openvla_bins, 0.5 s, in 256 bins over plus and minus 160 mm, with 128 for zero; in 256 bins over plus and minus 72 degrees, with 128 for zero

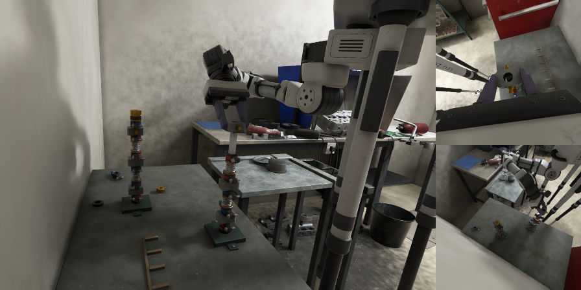R 41 -54 589, 20 87 -45, -93 2 -37, 47. Base. Camera 1167, 8 -97 -25

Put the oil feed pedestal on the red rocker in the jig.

126 145 133 128 128 128 86 128 128 128
